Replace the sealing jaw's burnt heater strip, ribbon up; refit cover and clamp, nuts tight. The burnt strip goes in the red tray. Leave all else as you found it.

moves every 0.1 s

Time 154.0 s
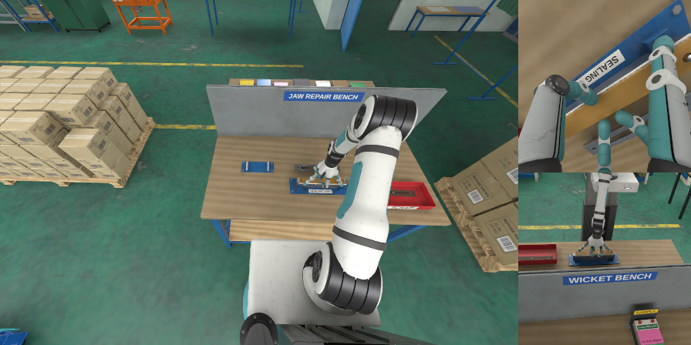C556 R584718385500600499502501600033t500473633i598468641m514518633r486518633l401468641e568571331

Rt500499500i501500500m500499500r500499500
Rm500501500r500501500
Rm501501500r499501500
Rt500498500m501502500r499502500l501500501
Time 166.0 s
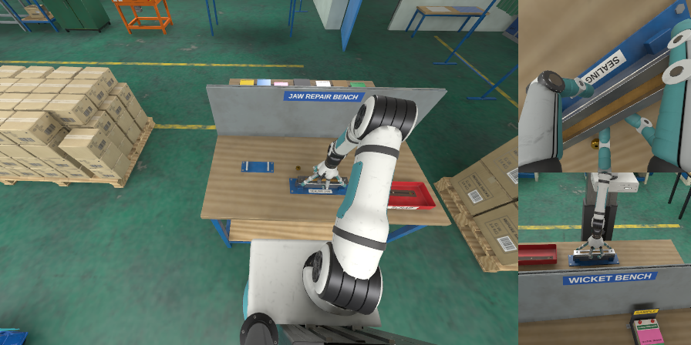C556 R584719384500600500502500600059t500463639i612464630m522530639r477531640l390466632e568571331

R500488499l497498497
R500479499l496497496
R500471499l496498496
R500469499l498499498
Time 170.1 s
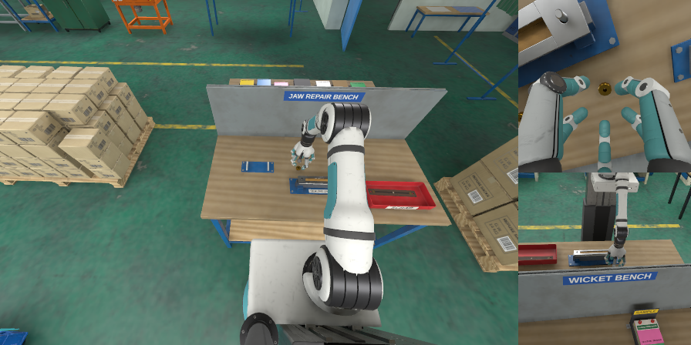C556 R557714413500600500477500597059t500455647i533489647m520527647r480528647l468490647e552580339

R501503499t500511500i494502500m497495500r504495500l505501500
R501507500t500511500i496501500r503496500l503501500
R501512501t500506499i498500499m499499499r501498499l501500499
R500515501t500505498i492503497m494493497r505492497l509503497
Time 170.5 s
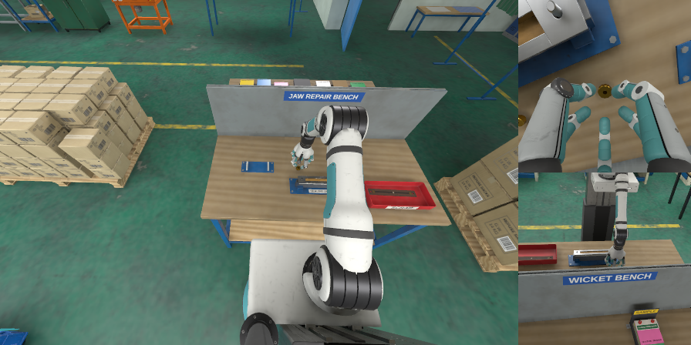C556 R557718414500600499477500597046t500467647i528491647m518524647r483524647l472491646e552583340

R500517501t500502500i499500500m499499500r500499500l501500500
R501518500t500501500i499500500m500499500r500499500
R501515500t500506498i493502497m496494497r505494497l506502497
R501512499t500501500i502500500m501502500r499502500l499500500
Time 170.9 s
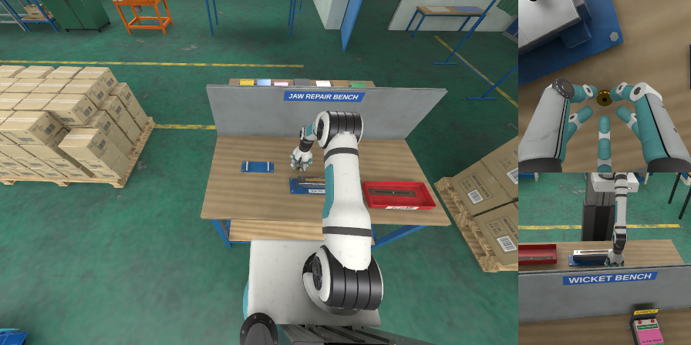C556 R557725414500600500477500597035t500471645i523492645m514519645r486519645l476492645e552589342

R500510499t500501500i499500500m499500500r501500500l501501500
R501509499t500505498i494502497m496495497r504495497l507502497
R501509500t500512495i484505492m490486492r510487492l516505492
R501509499t500499502i505499502m503504502r497504502l496498502
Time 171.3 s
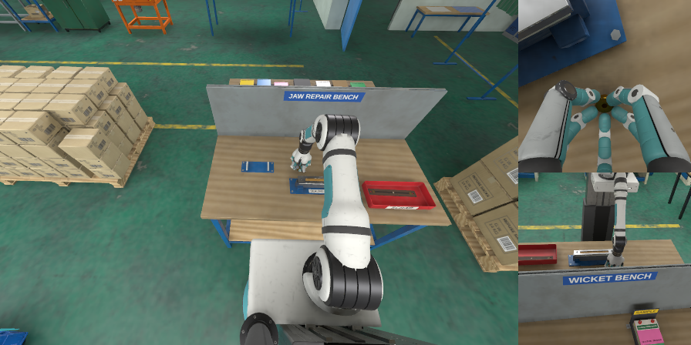C556 R557729414500600500477500597021t500478643i516494641m510514641r491513641l484494641e552593343

R500507499t500495503
R500507498i513496506m508512506r492511506l487497506
Ri506498502m503505502r496505502l494499502
R501499499i502499500m501501500r499501500
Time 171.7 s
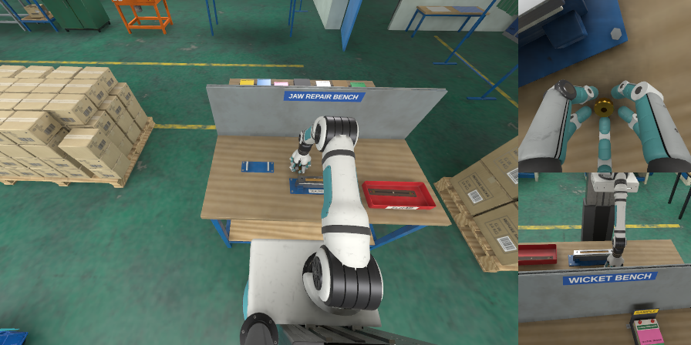C556 R557731414500600500477500597042t500471646i528491647m517524647r483524647l472491647e552594344

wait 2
Rt500502500i497501500m498498500r502498500l503501500
Rt500506500i494502500m496495500r504495500l506502500
Rt500509500i491503500m495493500r505492500l509503500
Ri495502500m497496500r503495500l506502500
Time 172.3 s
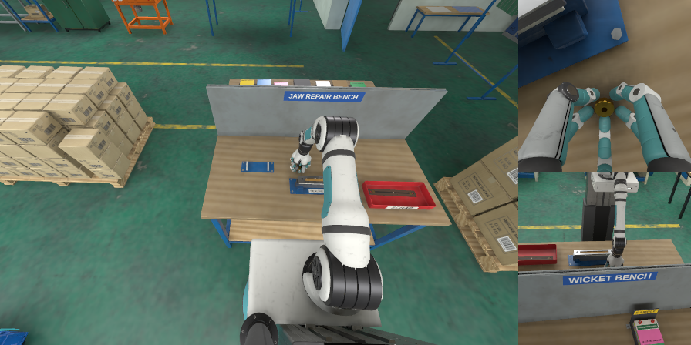C556 R557731414500600500477500597032t500476647i523492647m514520647r486519647l477493647e552594344

Rt500505500i495502500m497496500r503495500l506502500
Rt500501500i499500499m499498499r501498499l502501499
Rt500503498i494502497m496494497r504494497l506502497
Rt500507496i490503495m493491494r507491494l511503494
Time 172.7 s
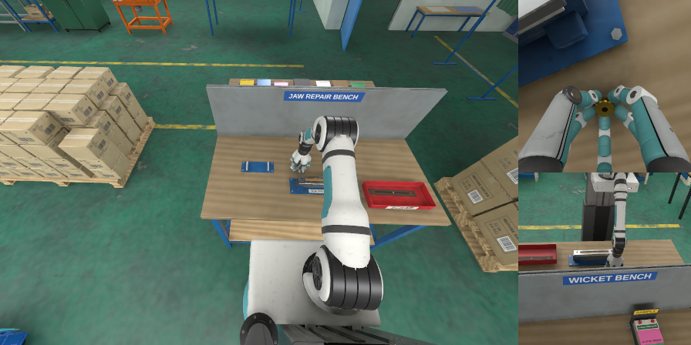C556 R557731414500600500477500597026t500479647i520494646m513517647r488517647l480494647e552594344

Rt500508496i490503495m493491494r507491494l511504494
Rt500506497i493503496m494493495r505493495l509503495
hold
Rr505493496
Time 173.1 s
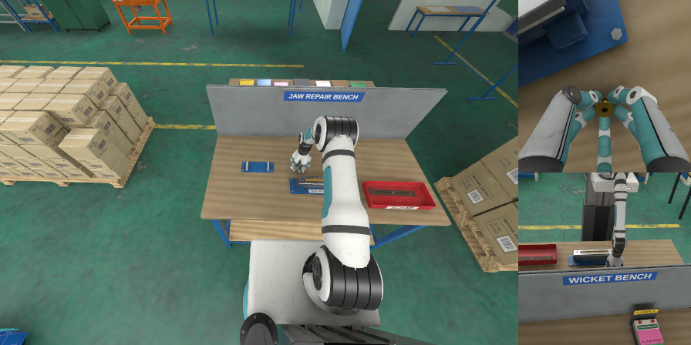C556 R557731414500600500477500597024t500480646i519494646m512517646r488516646l481493646e552594344

Ri493502497l508504496
R500497499
R500491499
R501486499501499500500
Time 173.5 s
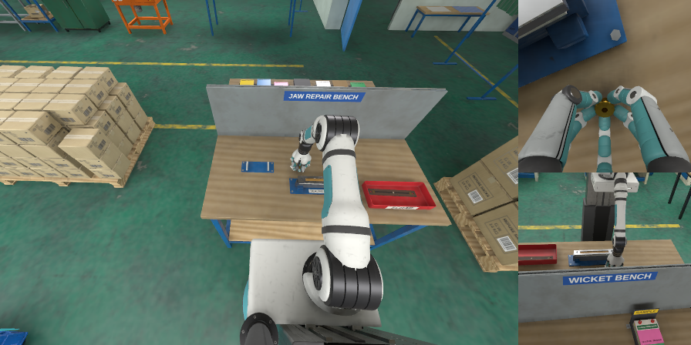C556 R557729414500600500477500597024t500480646i519494646m512517646r488516646l481494646e552593343

R501485499501494500500
R501485499500486500500
R500481499500476500500t500507497i491503496m493491495r506491495l510504495
R500474500500466500500t500508496i490503495m493490494r507490494l512505494
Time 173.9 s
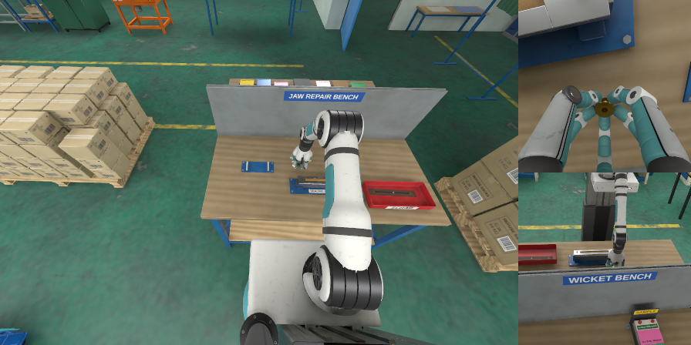C556 R557722414500600500452499588024t500480646i519494646m512517646r488516646l481494646e552588342

R501468499500457500500t500509495i489503494m492489493l512505493
R501464498500451500500
R501465495500447500500
R500470489500446500500t500508496r508489494
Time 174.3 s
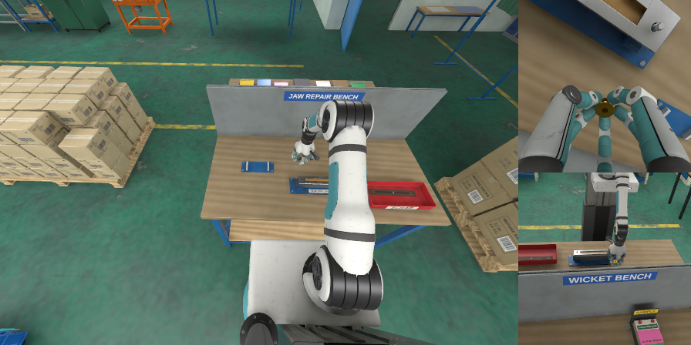C556 R557708413500600500406500534024t500481646i519494646m512517646r489516646l481494646e552578338

R499479479500446500500
R499488471500446500500
R499495464500445500500
R499498460500446500500
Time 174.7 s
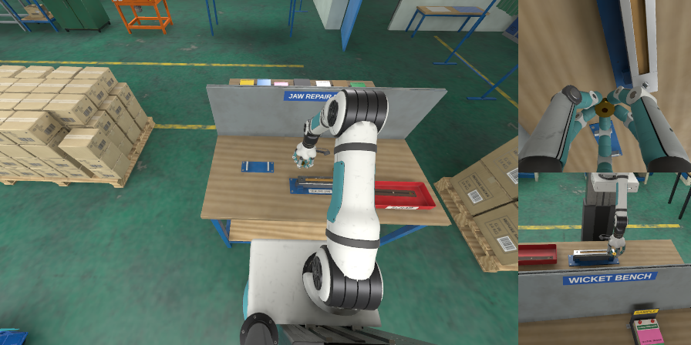C556 R556704400500600500410500456024t500480646i519494646m512517646r489516646l481494646e552567332

R498499460500448500500
R498499463500451500500
R499502469500459500500
R500505476499469500500
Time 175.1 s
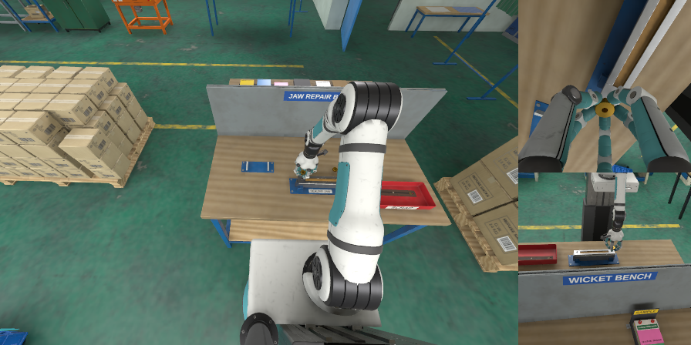C556 R556705386500600500455500411024t500480646i519494646m512517646r489516646l481494646e552560327

R500507486499482500500
R500507493500492500500
R500505497t500506497i492502496m493492495r505491494l509504495
Rt500505497i494502497m493493496r505492495l507504496
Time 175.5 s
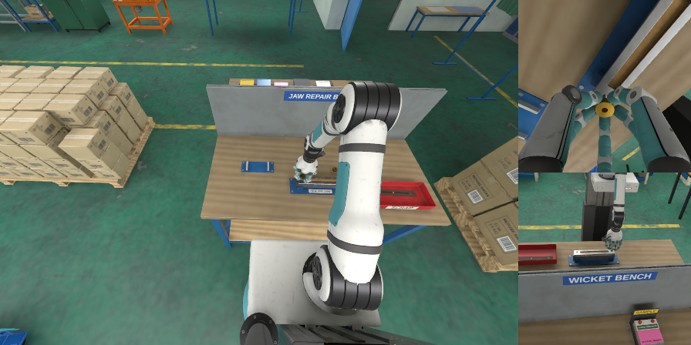C556 R556707384500600500466500406024t500480646i519494646m512517646r489516646l481494646e552560327

R501499499500500500500
Rm494493496
Rl508504496
R500501500
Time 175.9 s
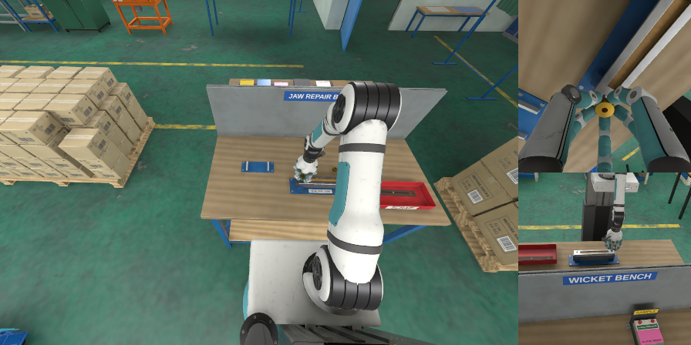C556 R556707384500600500466500406024t500480646i519494646m512517646r488516646l481494646e552560327

R500504500500499500500
R501505499
R501505499
R501505499
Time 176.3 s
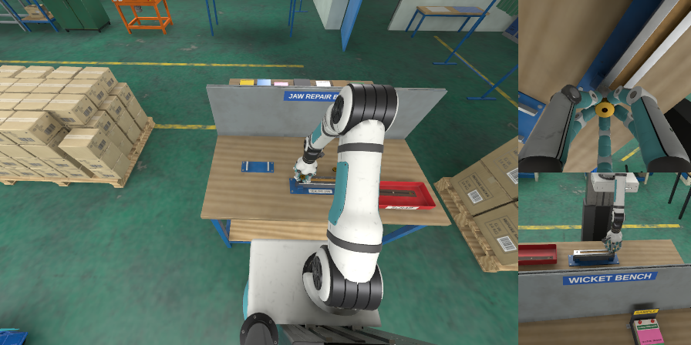C556 R556710384500600500467500406024t500480646i519494646m512517646r488516646l481494646e552562328

R500504499
R500502499
hold
Rt500507497i492503496m493492495r506491495l509505495
Rt500508497i491503496m492490494r506490494l510505495
R501500499501501500500t500511495i486504493m489487491r509486491l514506492
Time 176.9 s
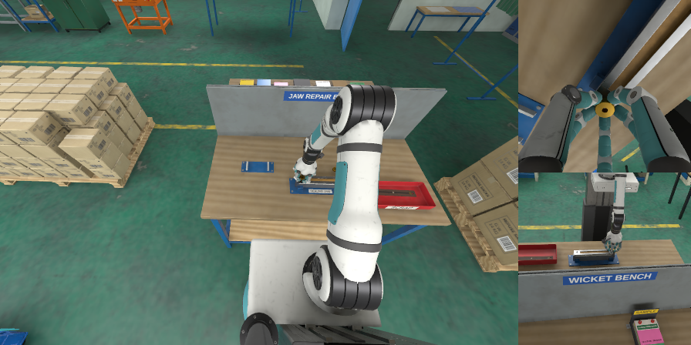C556 R555711384500600500467500406024t500480646i519494646m512517646r489516646l481494646e552562329

R501500499501506500500t500514493i482506490m486483488r512483488l519508489
R500500499500513500500t500514492i481506489m486482487r512482487l519508488
R500500499500523500500t500512494i485505492m488485490r510484490l516507491
R500500499500532500500t500510495i487504493m489487491r509486491l514506492
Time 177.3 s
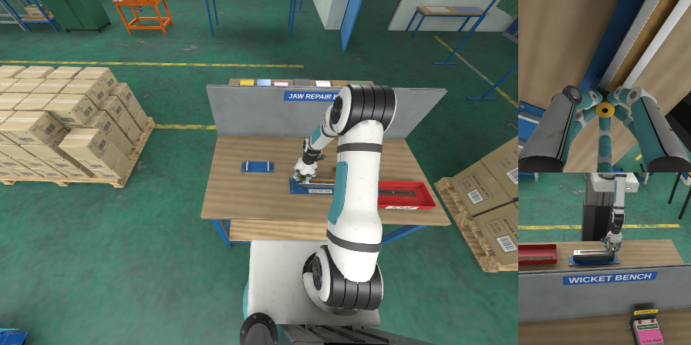C556 R556711384500600500450500413023t500481646i519495645m512517646r489516646l482494646e551562329

R500500499500542501500t500512494i485505492m488485490r510484490l516507491
R500500499500550501500t500514492i481506489m486482487r512482487l519508488
R500500499500554500500
R500500499500554500500
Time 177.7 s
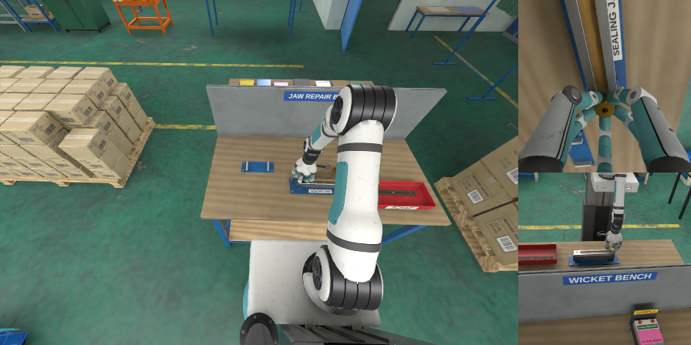C556 R555711384500600500406500465023t500481646i519494645m512516646r489516646l482494646e552562329

R500499499500554500500
R500499499500554500500
R500500499500554500500
R500500499500554500500
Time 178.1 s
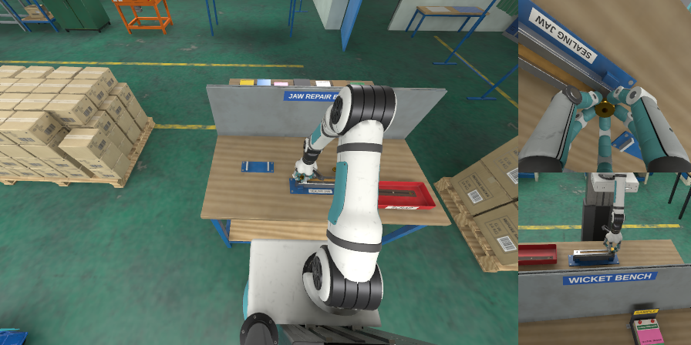C556 R556711384500600500409500542023t500481646i518494645m512516646r489516646l482494646e552562329

R500499499500554500500
R500500499500554500500
R500500500501554500500
R500499500501554500500
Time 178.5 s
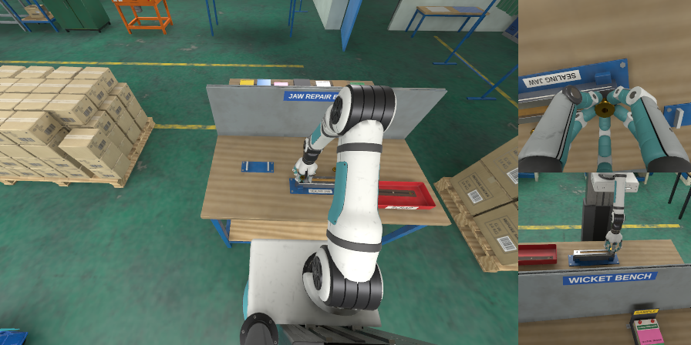C556 R556711384500600500466500594023t500481646i518494645m512516646r489516646l482494646e552563329

R500499500500554500500
R500500500500554500500
R500500500501554500500
R500499500501554500500
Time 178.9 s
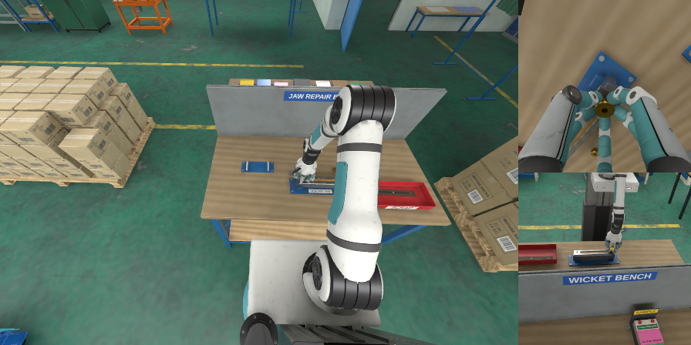C556 R556711384500600500543500590023t500481646i518494645m512516646r489516646l482494646e552563329

R500499500500555500500
R500500500500555500500
R501500500501554500500t501514492i482506490m485483487r512482488
R501499500501554500500
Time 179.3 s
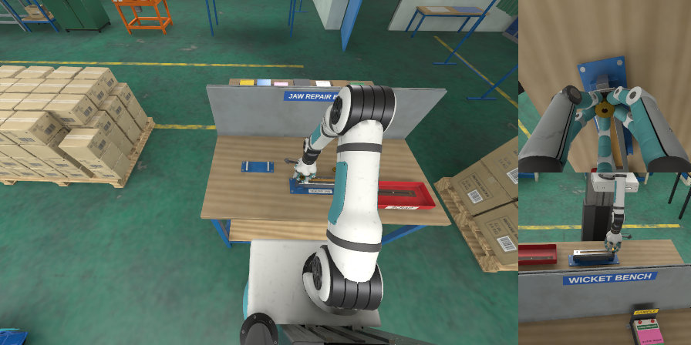C556 R556711384500600500595500533023t500481646i518495645m512516646r489516646l482494646e552563329

R501499500500554500500
R501500500500554500500
R501500499500554500500
R501500499500554500500
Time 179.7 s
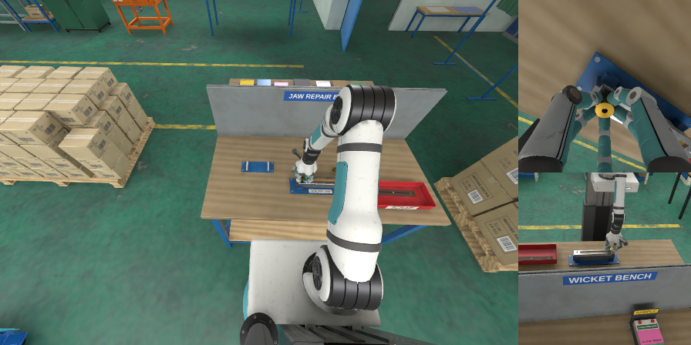C556 R556711384500600500590500456023t500481645i518495645m511517646r488516646l482494646e552563329

R501500499500554500500
R500499499501554500500
R500499499501553500500
R500500499500536500500t501514492i482505490m486482487r512482487l518509489
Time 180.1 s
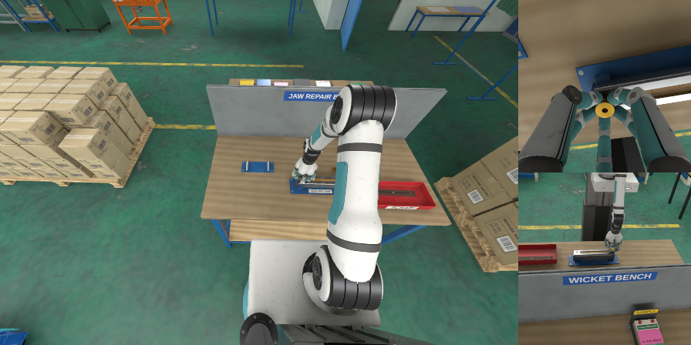C556 R556711384500600500532500405023t500481645i518495645m511517646r489516646l482494646e552562329

R500500499500515500500
R500499499500503500500
hold
R501500499t501512493i485504491m488485489r511484489l516508490
Rt500505497i493502497m495493496r505493496l507503496
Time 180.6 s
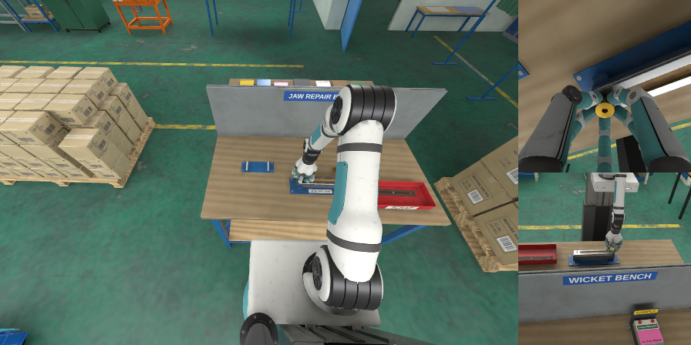C556 R556711384500600500519500402023t500481645i518495645m512517646r489516646l481494646e552563329

R500500499500499500500t500499500i500500501m500500501r500500501l500500501
R500500499500497500500i501500500m500501500r500501500l499500500
R501500499500494500500r499500500
R501500499500479500500t500499500i500500499m500500499r500500499l499500499
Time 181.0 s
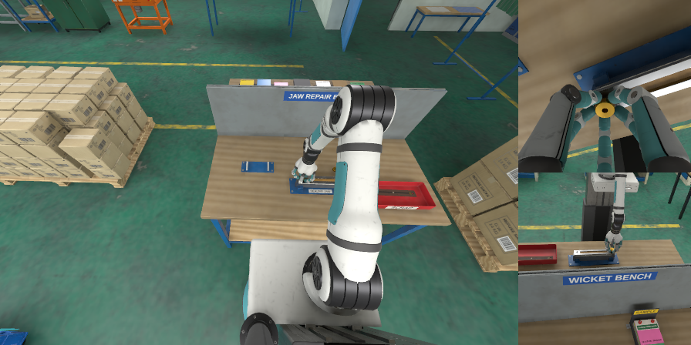C556 R556711384500600500526500404027t500479646i520495646m513519646r487517647l480493646e552563329

R501500499500460500500t500498499i502499499m501501499r499501499l498500499
R500499499500448500500t500497500i503498500m502502500r499503499l497500500
R500499499500445501500t500498500l498500500
R501499499500445501500i501499500m501501500
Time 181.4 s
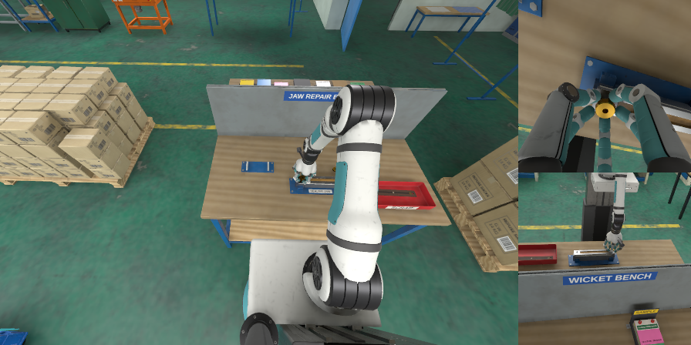C556 R555711384500600500585500447032t500477645i523493646m514520646r486520646l477493646e552563329

R502499499500446500500t500499500i501500500r499501500l499499500
R501499499500446500500t500498500i501499500l499499500
R500499499500446500500t500498501i501499501m501501501r499501501
R500499499500446500500i501499501l499500501
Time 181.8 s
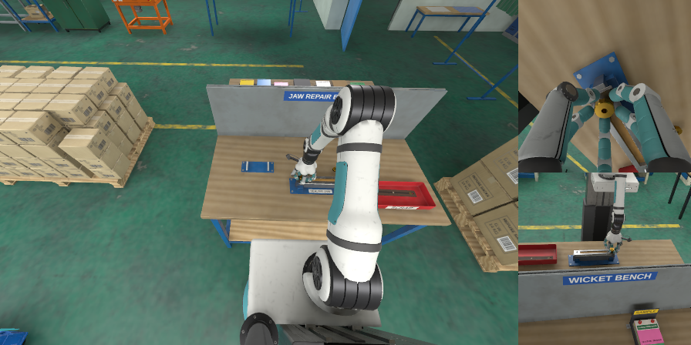C556 R556711384500600500597500523034t500475646i524492646m515521646r485521646l476492646e552563329

R501499499500445500500t500499501
R501499499500445500500
R501499499500446501500
R501499499500446501500
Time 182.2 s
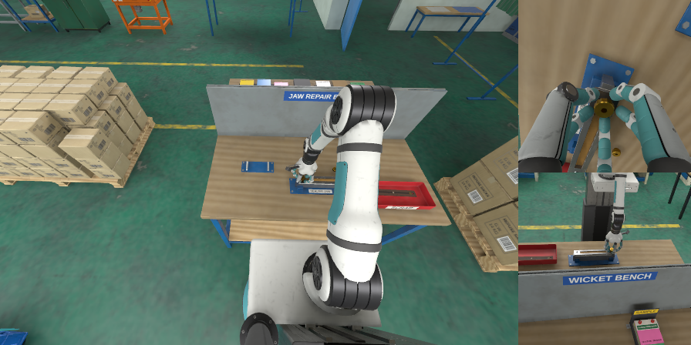C556 R556711384500600500551500586036t500474647i524492647m515521647r485521647l476492647e552563329

R501499499500446500500
R500499499500445500500
R500499499500445500500
R501499499500446500500
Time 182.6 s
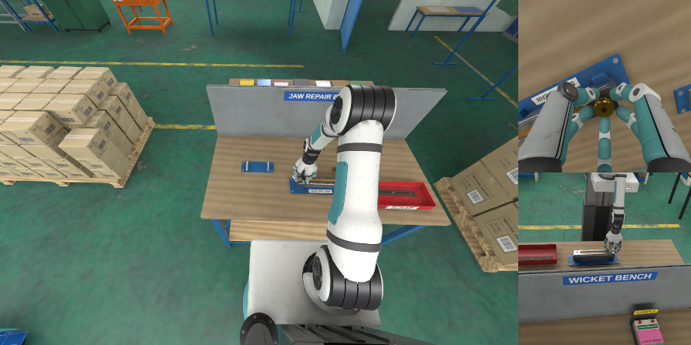C556 R556711384500600500474500596036t500474647i524492647m515521647r485521647l476492647e552563329

R501499499500446500500
R501499499500446500500
R500499499500446500500
R500499499500445500500
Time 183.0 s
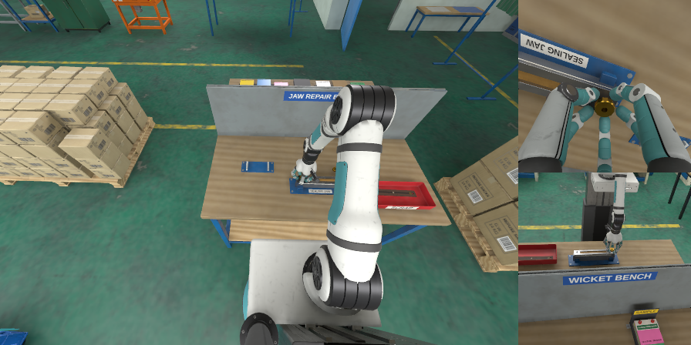C556 R555711384500600500413500549036t500474647i524492647m515521647r485521647l476492647e552563329

R501499499500445500500
R501499499500446500500
R501499499500446501500
R500499499500445501500
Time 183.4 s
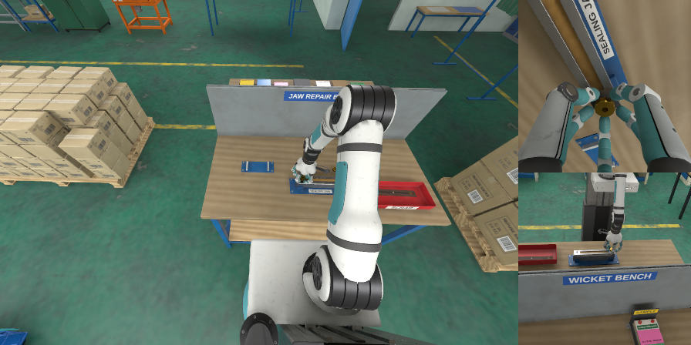C556 R556711384500600500404500471036t500474647i524492647m515521647r485521647l476492647e552563329

R501499499501446500500
R501499499501446500500
R501499499500446500500
R500499499500452500500
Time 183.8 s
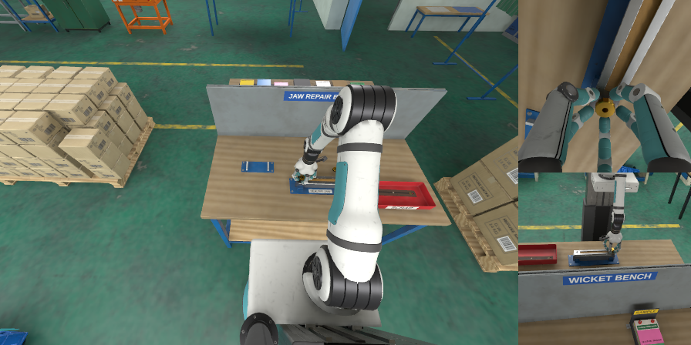C556 R556711384500600500453500412036t500474647i524492647m515521647r485521647l476492647e552562329

R500499499500472500500
hold
R501499499500499500500
hold
Rt500502500i497501500m498497500r501498500l503501500
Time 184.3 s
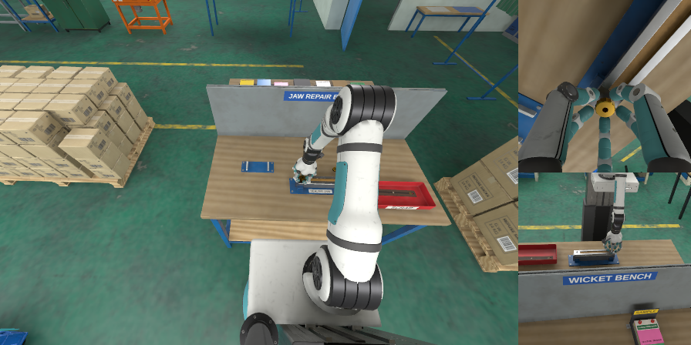C556 R556711384500600500468500405036t500474647i524492647m515521647r485521647l476492647e552562329

R501499499500501500500t500505500i495502500m497495500r503496500l506502500
R501499499500502500500t500505500i495502500r503496500
R500499499500503500500t500505500i495502500m497495500r503496500l506502500
R500499499500504500500t500504500i499500499m499499499r503496500l502500499
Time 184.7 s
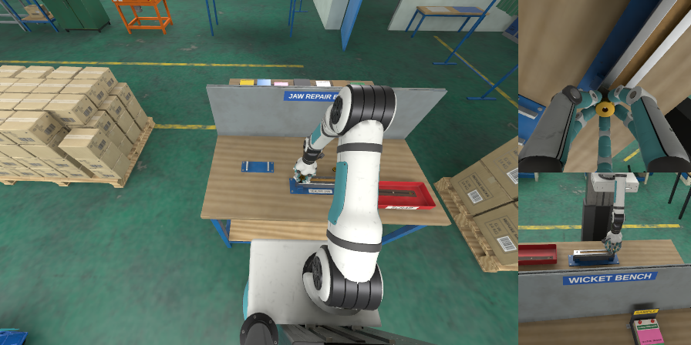C556 R555711384500600500464500407026t500480647i521493648m513517648r487517647l480494648e552562329

R501500499501509500500t500503498i494502496m496495496r503496497l507502496
R501500499501518500500t500508494i485505491m490488491r508489492l515505491
R501499499500534500500t500512493i480507489m487484489r510485489l520506489
R501499499500547501500t500509495i484506492m489487492r508488492l516504491
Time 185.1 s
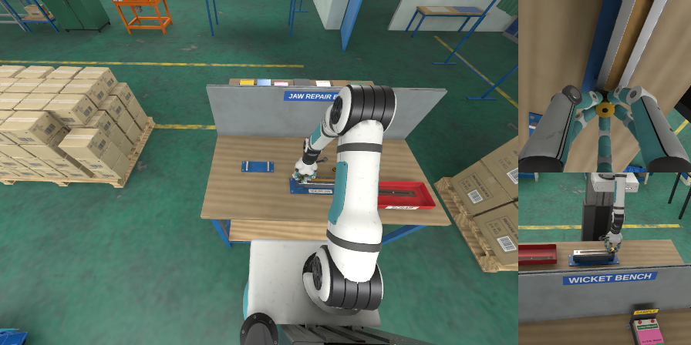C556 R556711384500600500433500426023t500481645i519493646m512516646r488516646l481495646e552563329

R500498499500552500500t500509495i484506491m489487491r509488492l517504490
R500498499500553500500t500512494i481507489m487484489r511485490l520505488
R500499499500553500500t500513492i478508487m486482487r512484488l522506486
R500498499500554500500m486483487
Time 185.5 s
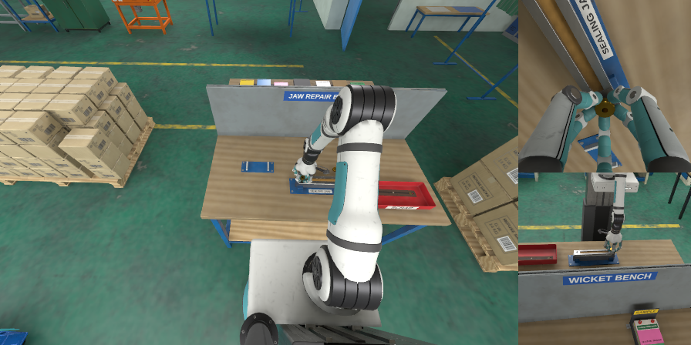C556 R556711384500600500400500494022t500481645i519494646m512515646r488515645l481495646e552563329

R500498499500554500500
R500498499500554500500t500513493l522505487
R500498499500553500500
R500498499500553500500
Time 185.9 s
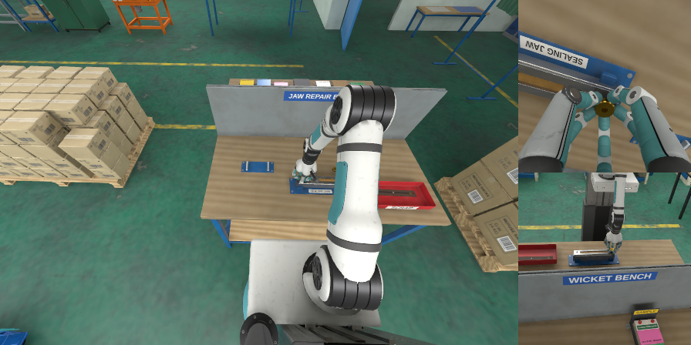C556 R555711384500600500425500566022t500481645i519494646m512515646r488515645l481494646e552563329

R500498499501554500500
R500498499501554500500
R500498499500553500500
R500498500500553500500
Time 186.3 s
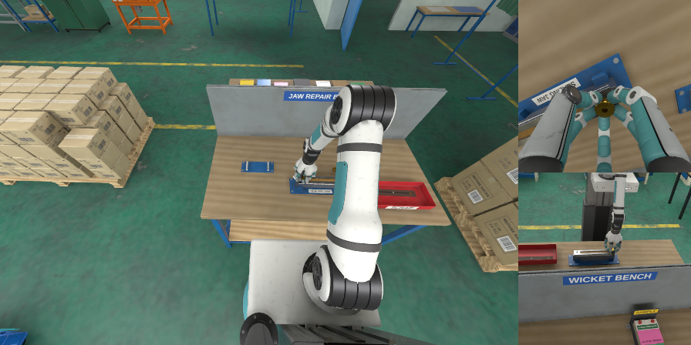C556 R556711384500600500494500600022t500481645i519494646m512515646r488515645l481494646e551563329

R500498500500554500500i479507487m487484488r513485489l523505486
R500498499501554500500
R500498499501553500500
R500498500500553500500
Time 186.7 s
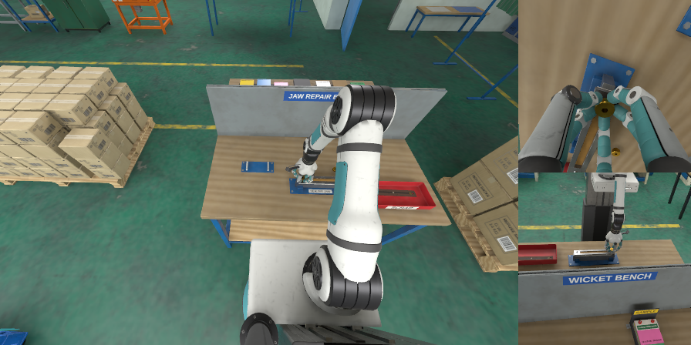C556 R555711384500600500566500575022t500481645i519494646m512515646r488515646l481494646e551563329

R500498500500554501500
R500498500501554500500
R500498500500553500500
R500498500500553500500
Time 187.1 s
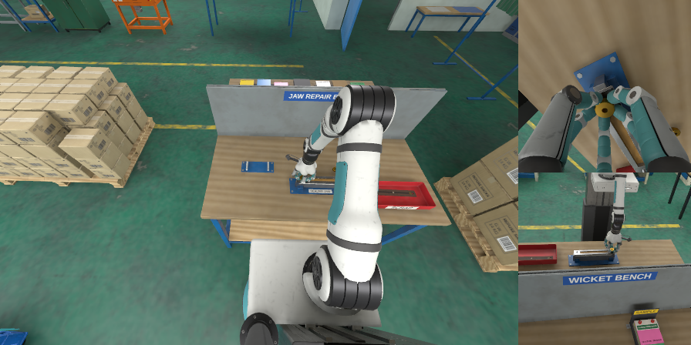C556 R555711384500600500600500507022t500481645i519494646m512515646r488515646l481495646e552563329

R501498500500554500500r514485488l523504486
R501498500501554500500
R500498500501554500500
R500498500500553500500
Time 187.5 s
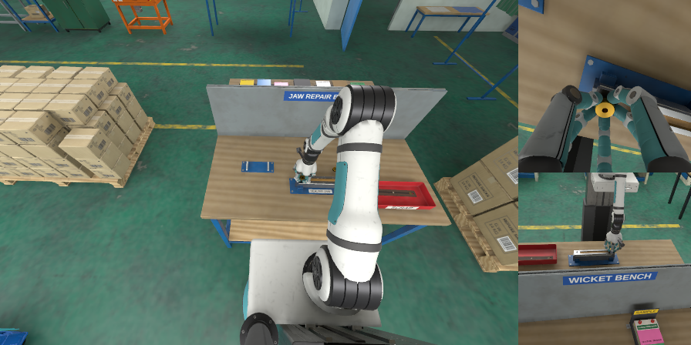C556 R555711384500600500575500434022t500481645i519494646m512516646r488515646l481495646e552563329

R501498500500553500500
R501498499500553500500
R501498499500540500500
R501498499500519500500
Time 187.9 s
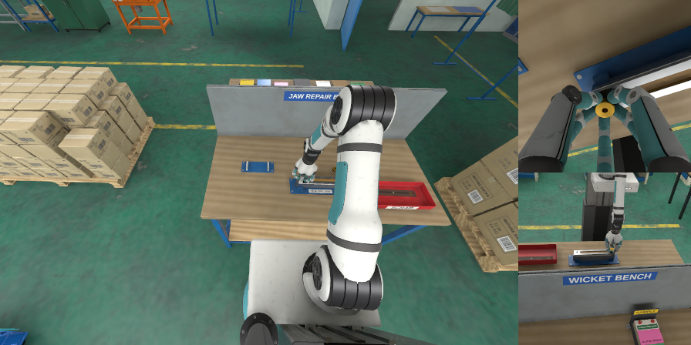C556 R556711384500600500521500402022t500481645i519494646m512515646r488515646l481495646e552563329

Rt500511495i482505490m488486491r512488491l521502489
Rt500508496i485504492m490489493r510491493l517501491
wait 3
R501498500
hold
hold
Rt500507496i488504494m492491494r508492494l513502493
R501498500501499500500t500502499i496501498m498497498r502498498l504501498
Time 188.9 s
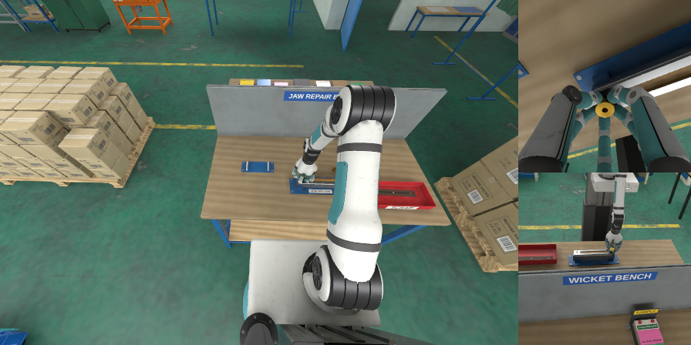C556 R556711384500600500520500402023t500481646i519493646m512516646r488516646l481494647e552563329

R501498499501497500500t500499500i501500500m500501500r500501500l499500500
R501498499500492500500
R501498499500475500500t500499500i501499500m501500500r500500499l500499500
R501498499500457500500t500499500m501500500r500500499l500499500
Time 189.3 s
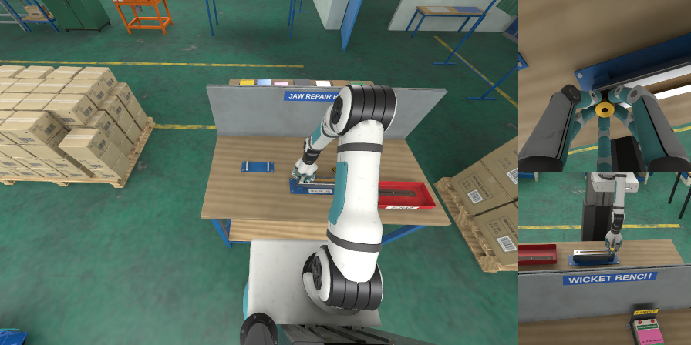C556 R556711384500600500537500407027t500479646i521493646m513518647r486517646l479493647e552562329

R501499499500448500500t500496500i503499500m502502500r499502500l497499500
R501500499500446500500m502502500r500503500
R501500499500446500500
R501499498500446500500t500500499r500501500
